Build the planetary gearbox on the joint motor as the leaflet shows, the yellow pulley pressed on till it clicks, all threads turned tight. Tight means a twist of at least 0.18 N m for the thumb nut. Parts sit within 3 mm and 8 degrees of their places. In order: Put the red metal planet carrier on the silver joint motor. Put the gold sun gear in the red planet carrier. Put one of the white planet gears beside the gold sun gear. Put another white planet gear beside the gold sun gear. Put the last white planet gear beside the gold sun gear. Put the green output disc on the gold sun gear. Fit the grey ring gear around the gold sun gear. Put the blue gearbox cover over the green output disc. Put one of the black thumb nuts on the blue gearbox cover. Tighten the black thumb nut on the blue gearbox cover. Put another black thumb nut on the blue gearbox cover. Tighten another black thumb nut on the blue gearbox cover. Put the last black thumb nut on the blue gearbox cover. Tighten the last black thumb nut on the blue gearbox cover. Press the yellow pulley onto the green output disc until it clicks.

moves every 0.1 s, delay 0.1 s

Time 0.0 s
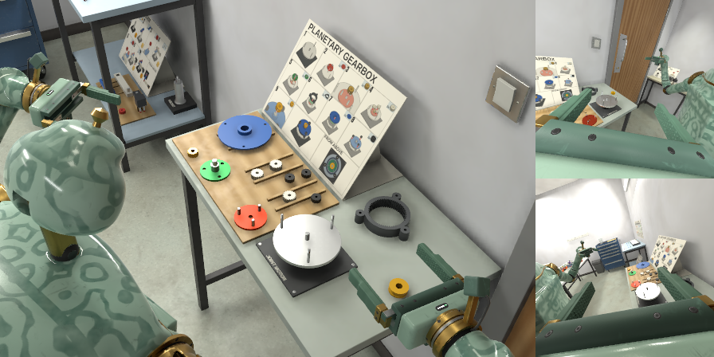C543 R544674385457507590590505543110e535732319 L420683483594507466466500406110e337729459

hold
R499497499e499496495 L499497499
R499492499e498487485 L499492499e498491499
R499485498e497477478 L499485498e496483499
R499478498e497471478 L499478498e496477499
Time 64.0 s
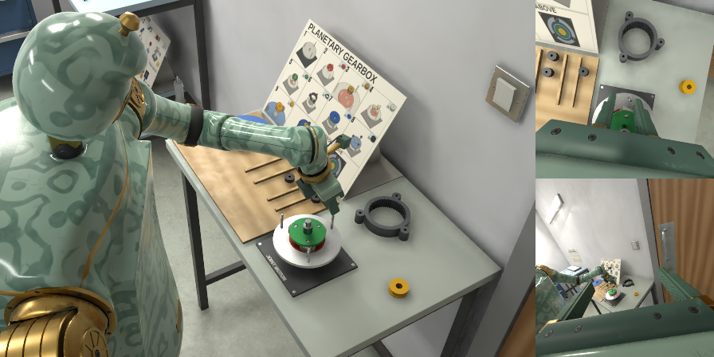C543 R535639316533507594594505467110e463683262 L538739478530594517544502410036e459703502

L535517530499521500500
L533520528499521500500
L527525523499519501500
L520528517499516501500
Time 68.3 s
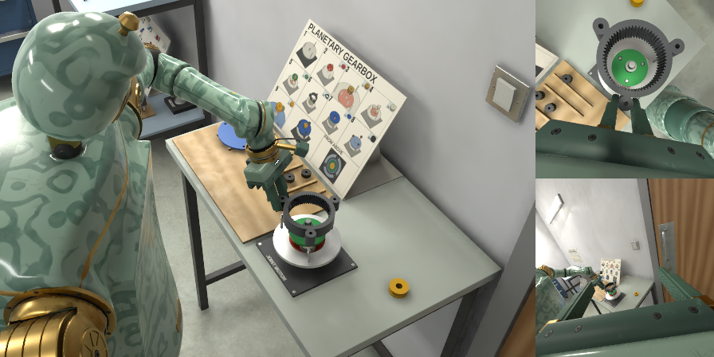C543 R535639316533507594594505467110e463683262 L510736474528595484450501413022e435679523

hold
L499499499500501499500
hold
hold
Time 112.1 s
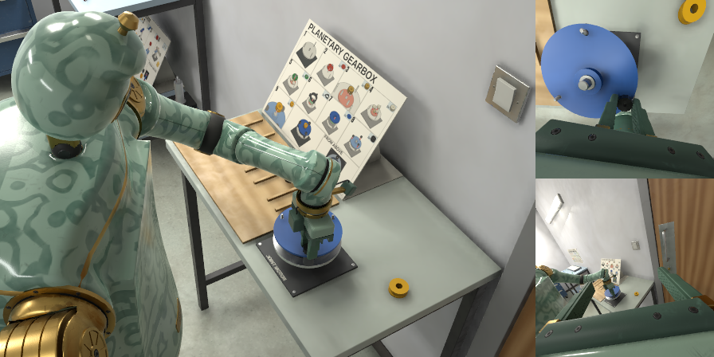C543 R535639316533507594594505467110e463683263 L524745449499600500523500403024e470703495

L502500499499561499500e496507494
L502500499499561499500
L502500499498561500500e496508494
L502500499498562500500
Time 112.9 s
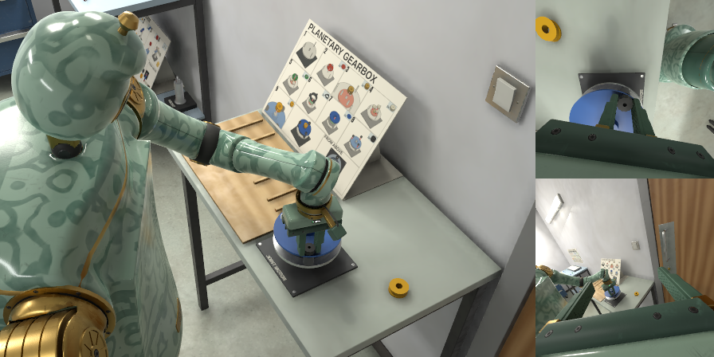C543 R535639316533507594594505467110e463683263 L524745449499600500403499475025e468707491

L501500499500493500500
L499499500500472500500
L499499501500453500500e501496504
L500500501500444500500
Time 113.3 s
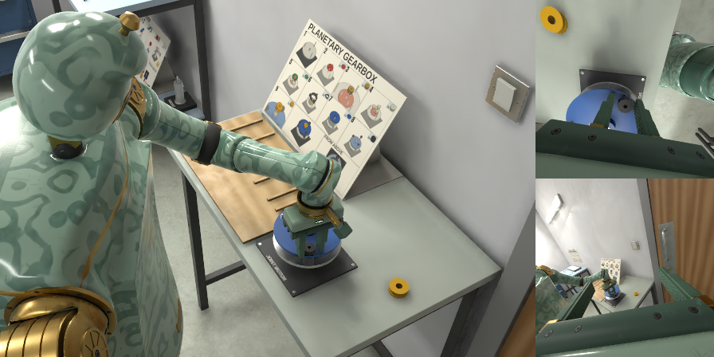C543 R535639316533507594594505467110e463683262 L524745449499600500412499452034e468707491

L500500500501442500500
L499500500501441500500e502496505
L499499500500441500500
L499500500500442500500
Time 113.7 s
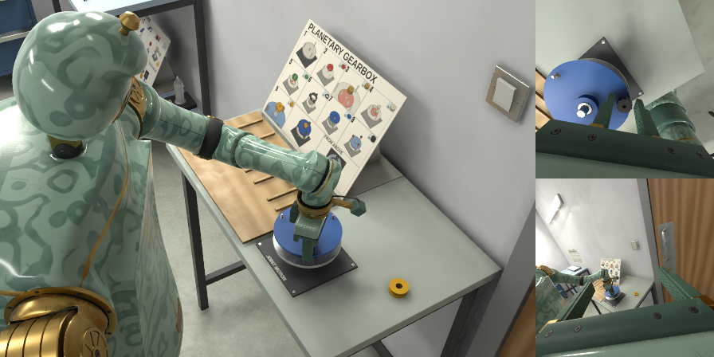C543 R535639316533507594594505467110e463683263 L524745449499600500478499402034e469705493

L500499500501442500500e502496503
L500500500501442500500
L500499500500441500500
L500499500500441500500e501496504
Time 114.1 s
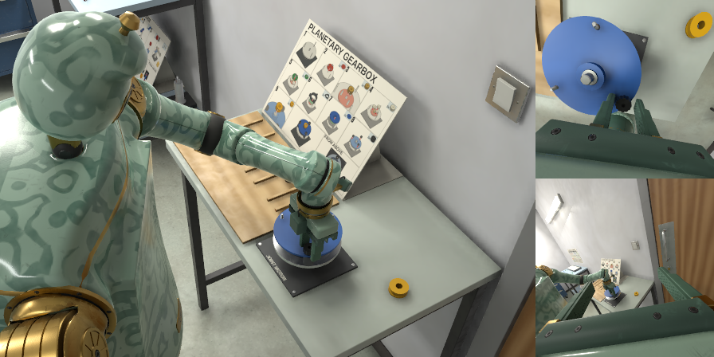C543 R535639316533507594594505467110e463683262 L524745449499600500559500419034e470703495

L499500500500442500500
L499500500501442500500
L500500500501441500500e502496503
L500499500500441500500
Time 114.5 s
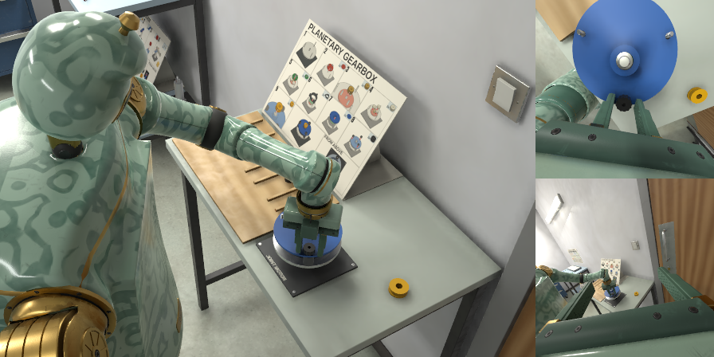C543 R535639316533507594594505467110e463683263 L524745449500600500600500501034e471701497

L499500500500442500500
L499500500500442500500e502497502
L500499500501442500500
L500499500500441500500
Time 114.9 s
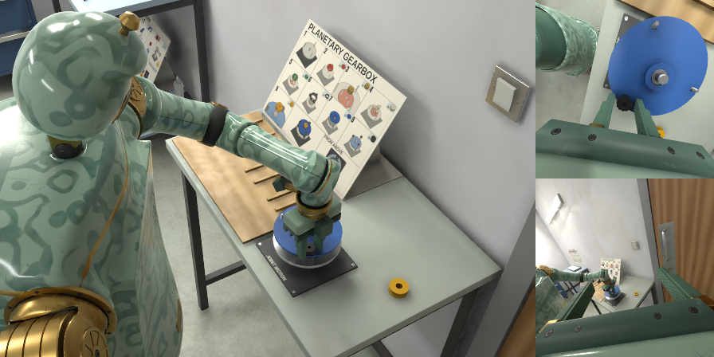C543 R535639316533507594594505467110e463683263 L524745449500600500573501568034e472699498

L500499500500441500500e501496502
L499500500500442500500
L499500500500442500500
L500500500500442500500e502497502
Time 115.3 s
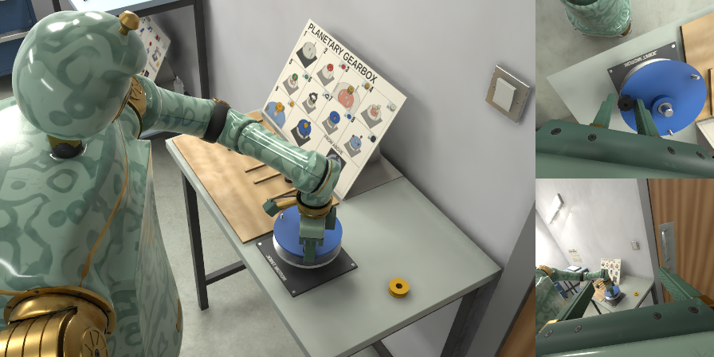C543 R535639316533507594594505467110e463683263 L524745449500600500497500600034e472698499

L500499500500442500500
L499500500500441500500
L499499501500445500466e501497501
L500499500500461500500
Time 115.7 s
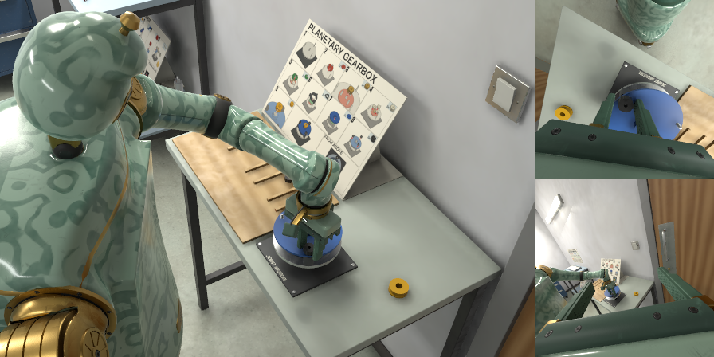C543 R535639316533507594594505467110e463683262 L524745449500600500423500564033e473696500

L501500499500480500500
L501500499500493500500
hold
hold
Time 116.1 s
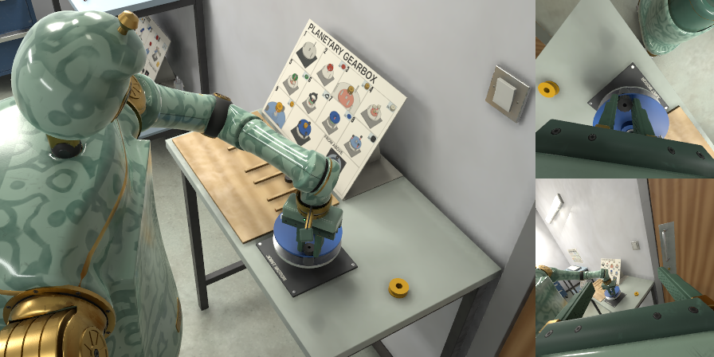C543 R535639316533507594594505467110e463683263 L524745449500600500409500541025e473695500

L501500499500504500500
L501500499500511500500
L501500499500529500500
L501500499499546500500
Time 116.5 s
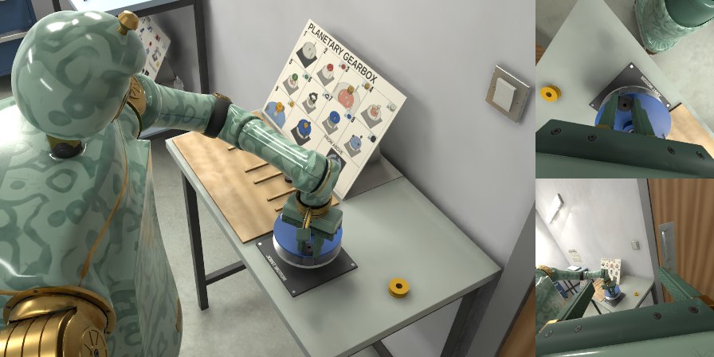C543 R535639316533507594594505467110e463683263 L524745449500600500414500551025e473695500

L501500499499555500500e499505497
L501500499499557500500
L501500499499557500500e498506496
L501500499499558500500
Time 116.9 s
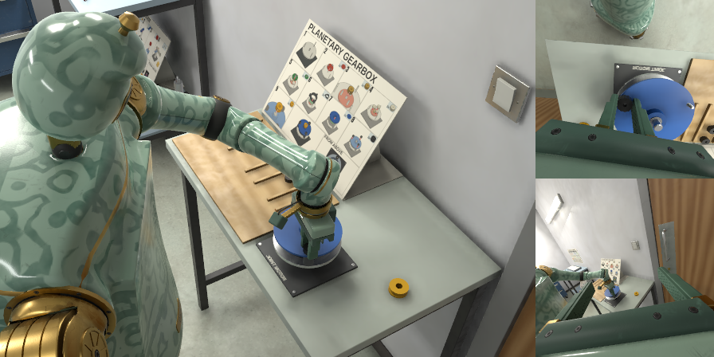C543 R535639316533507594594505467110e463683262 L524745449499600500483500599025e473697500

L501500499499558500500
L501500499499557500500e498505496
L501500499499558500500
L501500499499558499500
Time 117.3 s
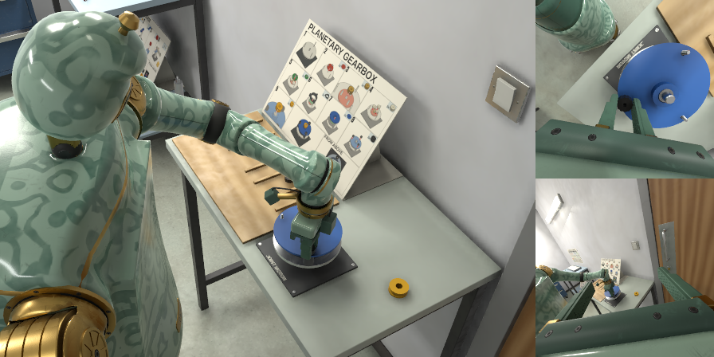C543 R535639316533507594594505467110e463683263 L524745449499600500560501580024e472699498

L501500499499558499500e497506497
L501500499499557500500
L501500499499558500500
L501500499499558500500e497505496
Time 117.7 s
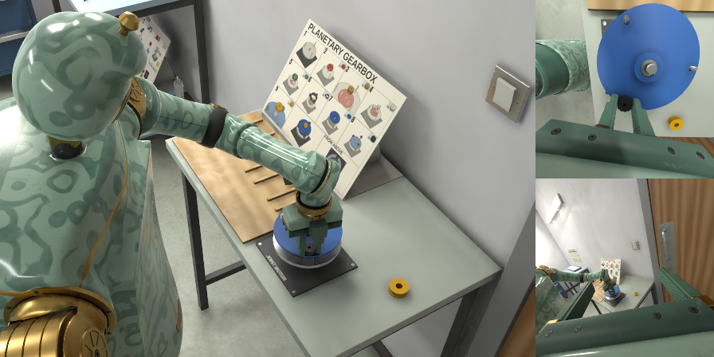C543 R535639316533507594594505467110e463683263 L524745449499600500598501521024e471700498

L501499500499558500500
L501499500499558500500e497506495
L501499500499558500500
L502499499499558500500
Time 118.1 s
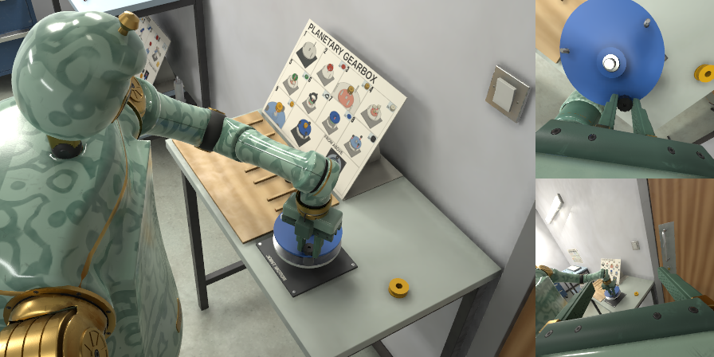C543 R535639316533507594594505467110e463683262 L524745449499600500582500442024e470702496

L502499499499557500500e499505495
L502499499499558500500
L502499499499558499500
L502500499499555499500e497506495
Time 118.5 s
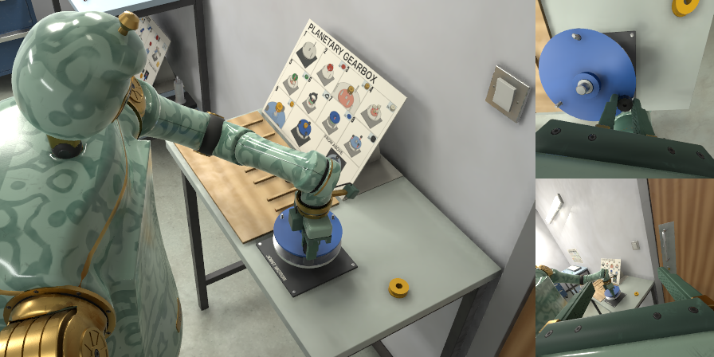C543 R535639316533507594594505467110e463683263 L524745449498600500514500401024e470703495

L502499499499544499500
L501499499499531499500
L501499499499522499500
L501499499500518500500
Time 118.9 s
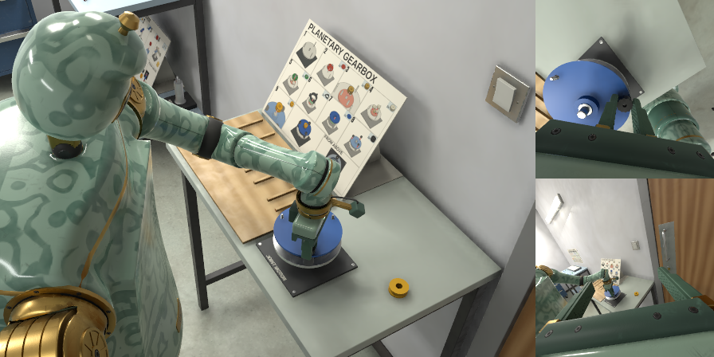C543 R535639316533507594594505467110e463683263 L524745449499600500460499408024e469705494

L501499499500517500500
L501499499499517500500
L501499500499517499500e497504497
L501499500499516499500
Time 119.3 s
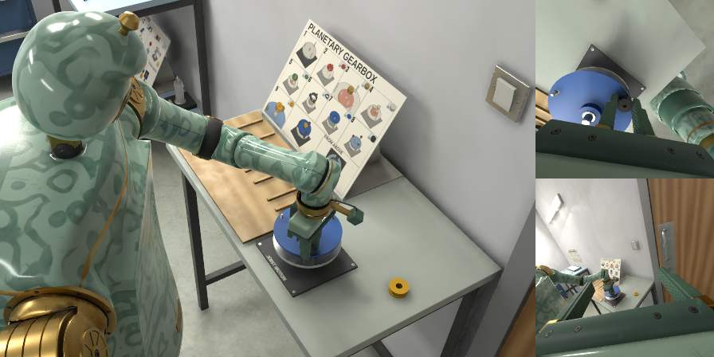C543 R535639316533507594594505467110e463683262 L524745449499600500441499419025e469705493

L501499500500516500500
L500499500500516500500
L500499501500515500500
L500499501500513500500
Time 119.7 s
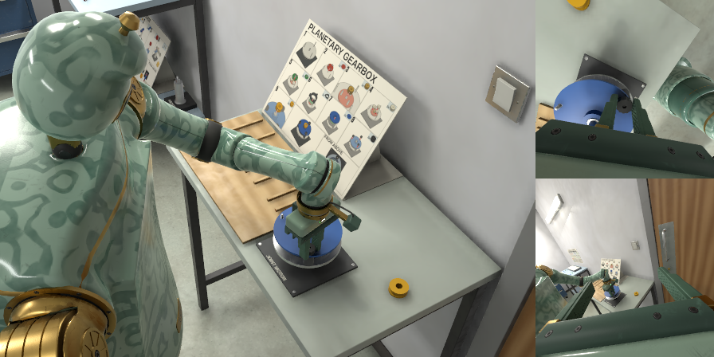C543 R535639316533507594594505467110e463683262 L524745448499600499426499433025e469706492

L500499501500509500500
hold
hold
L500499501500506500500
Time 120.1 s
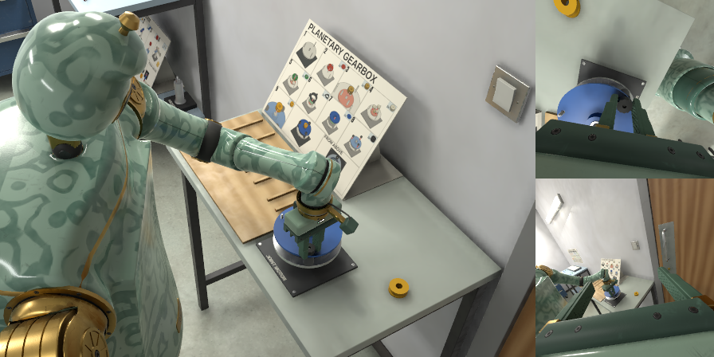C543 R535639316533507594594505467110e463683263 L524745448499600499420499441025e468706492

L500499501500512500500
L500500501500514500500e499503497
L501500501500512500500
L500500502500508500500
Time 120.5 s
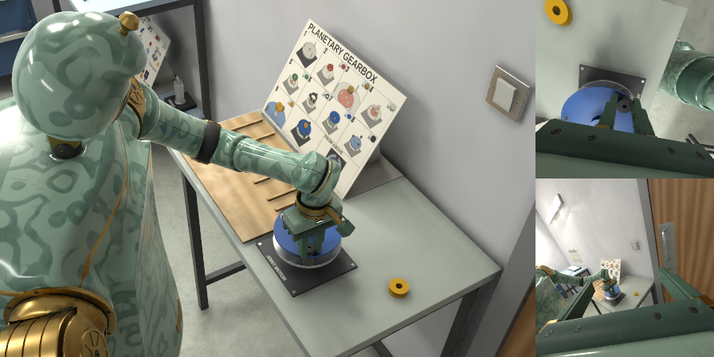C543 R535639316533507594594505467110e463683263 L524745448499600499412499452025e468707492

hold
hold
hold
L500500501500500500500
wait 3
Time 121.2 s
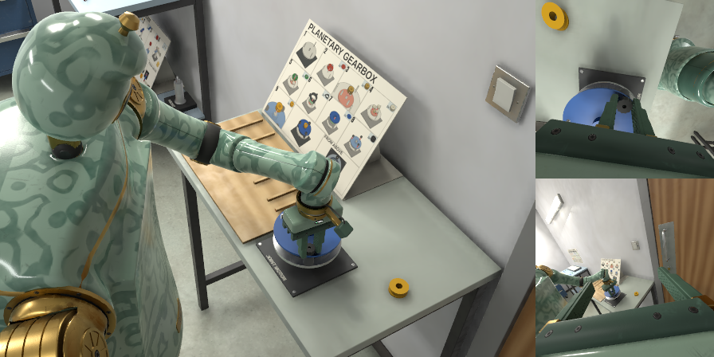C543 R535639316533507594594505467110e463683262 L524745448499600499410499456024e468707492

L500500500
hold
hold
hold
L500500500500500500511
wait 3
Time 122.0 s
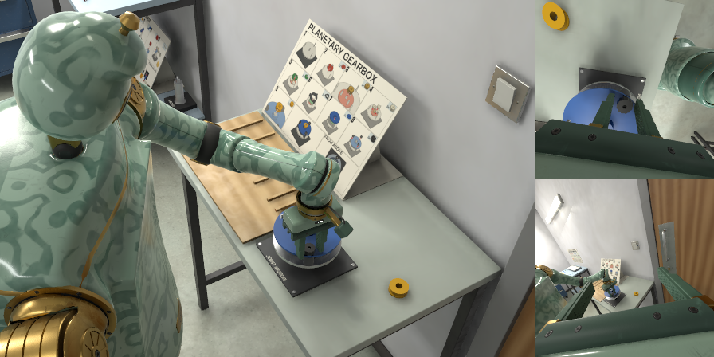C543 R535639316533507594594505467110e463683262 L524745448499600499410499456035e468707492

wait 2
L500490501501501500500
L500480504501499500500
L500477516500484500500
L501480529500467500500
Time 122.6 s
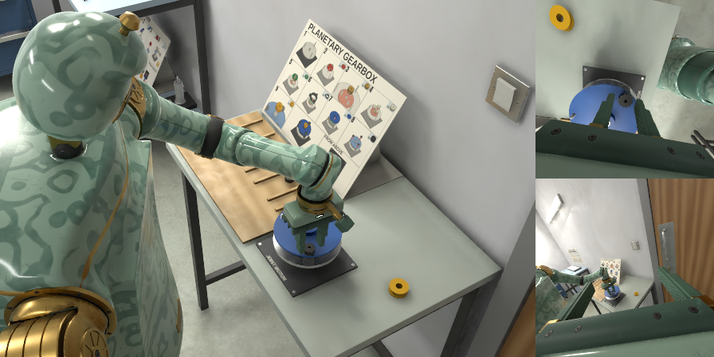C543 R535639316533507594594505467110e463683262 L524740449500600500411500454035e470704494

L501487540500456500500e490481527
L501494547500452500500e483484526
L501499549500452500500e480486523
L501502548500453500500e481486521
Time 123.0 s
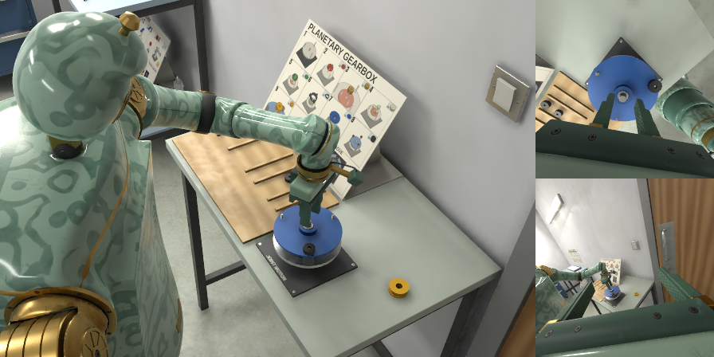C543 R535639316533507594594505467110e463683263 L525735467500600499456499410035e466696505

L501503548501452500500e483487518
L501504548501453500500e484488516
L502505548501453500500e485488514
L501506548501452500500e487490511
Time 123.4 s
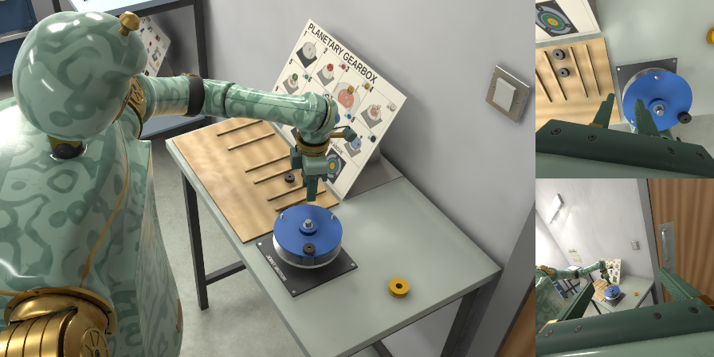C543 R535639316533507594594505467110e463683262 L525737487500600499524499403035e459691513

L501506547501453500500
L501508547501453500500
L502509547501453499500
L501512546501453499500
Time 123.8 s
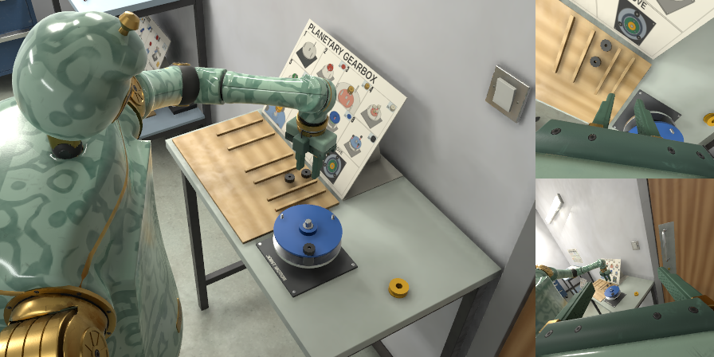C543 R535639316533507594594505467110e463683263 L526740507500600500581500441035e454687517

L501515546501452500500
L501519543501453500500
L501524535501456500500
L501528526501460500500
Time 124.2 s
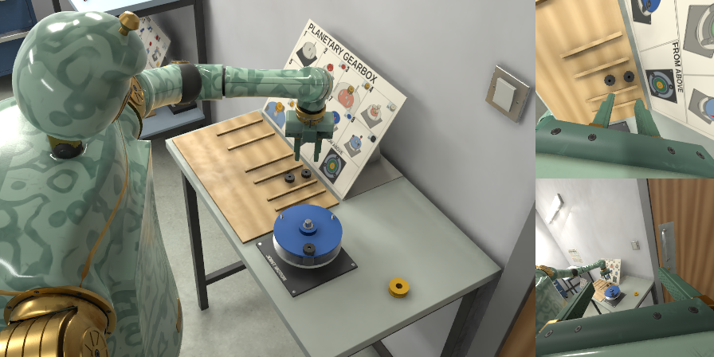C543 R535639316533507594594505467110e463683263 L526747526500600500600500506035e454686517

L501526514501474500500
L500521504501488500500
L500512499501497499500
hold
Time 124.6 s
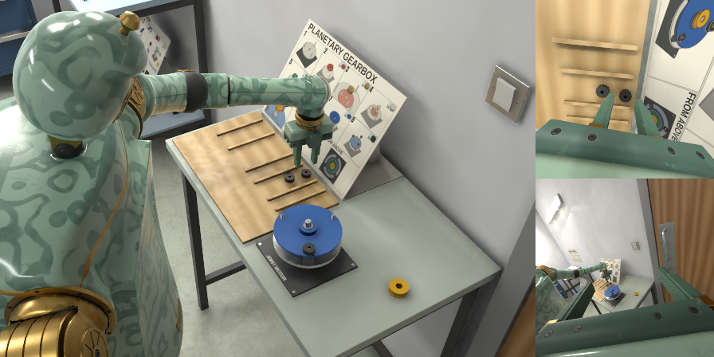C543 R535639316533507594594505467110e463683263 L526757531499600500592501538035e457689514

hold
hold
hold
L502511498500494500500
L503521497500489501500
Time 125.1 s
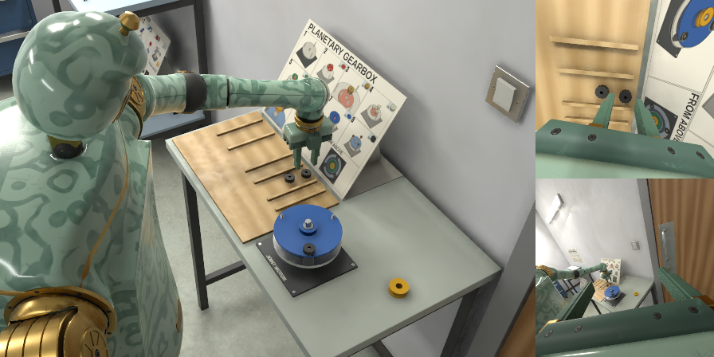C543 R535639316533507594594505467110e463683263 L526757531500600500593500538035e457690514

L503522497500491501500
L501515499500497500500
L500508500
hold
